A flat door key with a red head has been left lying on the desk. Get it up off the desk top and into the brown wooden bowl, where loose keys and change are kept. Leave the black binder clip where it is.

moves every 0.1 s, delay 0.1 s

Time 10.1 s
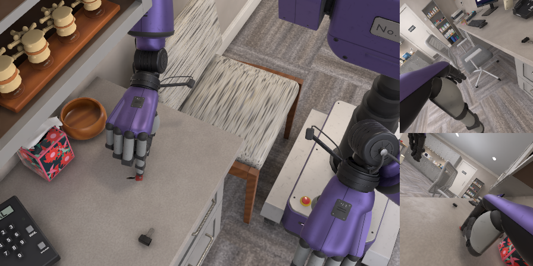C554 R451797435490586451482450415000t537578640i530584718m511576630r482570616l461568604e473658577 L566776363500600500547500588168t526519716i537318718m507317719r478316713l451319680e683764370

hold
hold
R501500501
R501501501
hold
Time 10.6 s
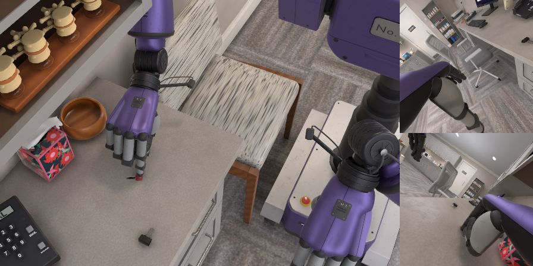C554 R451798435490586451482450415000t537578640i530584718m511576630r482570616l461568604e473658577 L566776363500600500547500588168t526519716i537318718m507317719r478316713l451319680e683764370

R500499501i500499500
hold
hold
R501500502i500501500
R501501502
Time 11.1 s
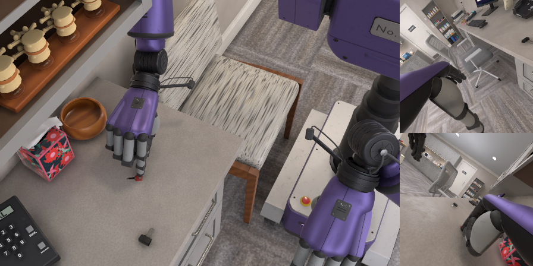C554 R451798435490586451482450415000t537578640i530582717m511576630r482570616l461568604e472659577 L566776363500600500547500588168t526519716i537318718m507317719r478316713l451319680e683765370

hold
Ri499503501
Ri499504501
hold
hold
Ri499504501
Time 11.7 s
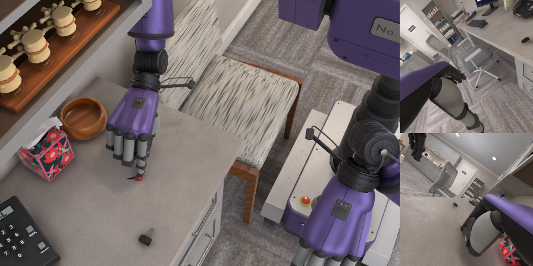C554 R451798435490586451482450416000t537577640i530582717m511576630r482570616l461568604e472659577 L566776363500600500547500588168t526519716i537318718m507317719r478316713l451319680e683765370

hold
R500497501i499505502
R500495500
R499494498
R498496497i500498500
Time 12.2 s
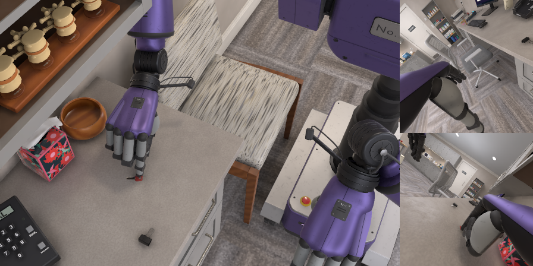C554 R451797435490586451482450415000t537578640i530587719m511576630r482570616l461568604e473658577 L566776363500600500547500588168t526519716i537318718m507317719r478316713l451319680e683765370

R498500498
R499503499
R500503501i500499500
R500502502
R500502502
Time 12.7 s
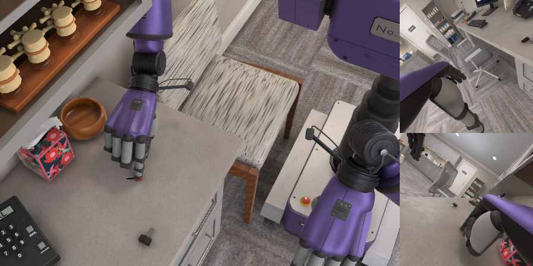C554 R450798433490587451482450415000t537578640i530584718m511576630r482570616l461568604e472659576 L566776363500600500547500588168t526519716i537318718m507317719r478316713l451319680e683765370

Ri500498499
Ri501497499
Ri501496499
R501502504
R504502510i500497499
R508502517i500498499
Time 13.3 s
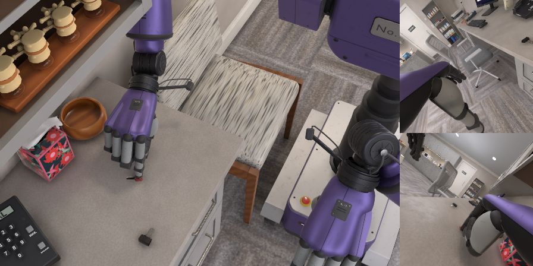C554 R450798434490586450482449416000t537578640i530584718m511576630r482570616l461568604e472660577 L566776363500600500547500588168t526519716i537318718m507317719r478316713l451319680e683765370

R513502525
R516502530e503496502
R516502532i501496499e504494502
R516502532e504494502
R516502531e504494502
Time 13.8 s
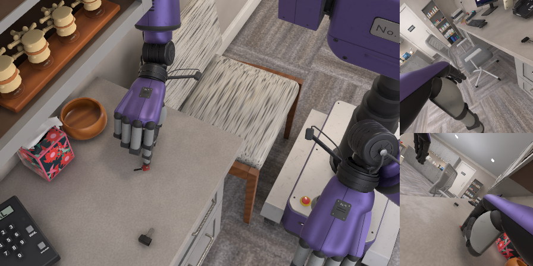C554 R456798447489585449482448416000t537578640i530583718m511576630r482570616l461568604e476655583 L566776363500600500547499588168t526519716i537318718m507317719r478316713l451319680e683764370

R516502531i499500500e504494502
R516502531i499501500e504493501
R516501532e505492500
R516501532i500501500e505493500
R517502532e505494499
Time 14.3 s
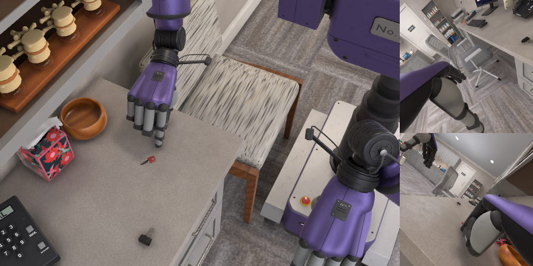C554 R464798464488585449482448417000t537577640i530581717m511576630r482570616l461568604e481649588 L566776363500600500547500588168t526519716i537318718m507317719r478316713l451319680e683764370

R516502531i499503501e504494499
R516502531i499504501e503494498
R515501530i499504501e503494498
R514502528e503496498
R512502523i499505501e502497497
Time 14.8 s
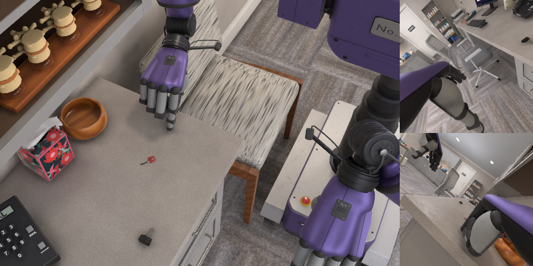C554 R471798479488585449482448416000t537577640i530582717m511576630r482570616l461568604e486643590 L566776363500600500547500588168t526519716i537318718m507317719r478316713l451319680e683764370

R509502519e500498496
R506501513i499505502
R505501509i499506502
R503501505
Ri499502501
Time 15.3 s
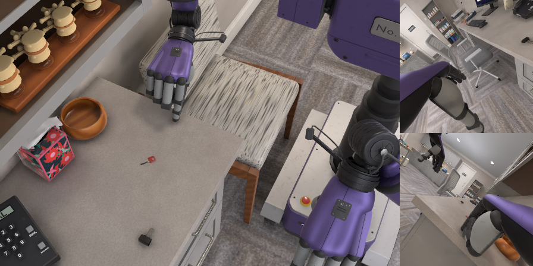C554 R476798489489586450482449416000t537577640i530586719m511576630r482570616l461568604e488641591 L566776363500600500547500588168t526519716i537318718m507317719r478316713l451319680e683764370

Ri499500500
Ri500499500
R500497499i500499500
R497488494i500498499
R493479486i500497499
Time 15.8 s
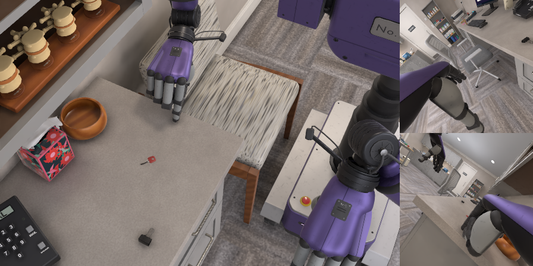C554 R476798489490586451482450415000t537578640i529588719m511576630r482570616l461568604e489640591 L566776363500600500547500588168t526519716i537318718m507317719r478316713l451319680e683765370

R489477475i500499500e504490489
R485482466e497497487
R483489462e489507487
R482492462e483515488
R483494462e479520488
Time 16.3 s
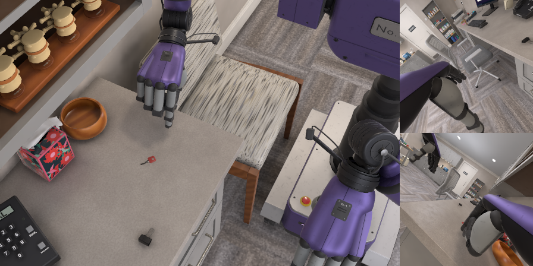C554 R471790476491587452482451415000t537578640i530584718m511576630r482570616l461568604e492634586 L566776363500600500547500589168t526519716i537318718m507317719r478316713l451319680e683765370

R483496462e476523487
R484498464e476524485
R486499469e477524484
R491501479
R494501488
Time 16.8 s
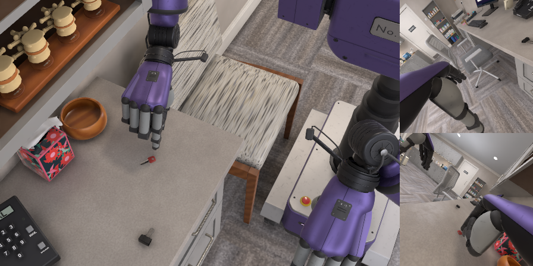C554 R461790453492588453482452414000t537578640i530584718m511576630r482570616l461568604e485640580 L566776363500600500547500589168t526519716i537318718m507317719r478316713l451319680e683765370

R498501496
hold
hold
R500499501
hold
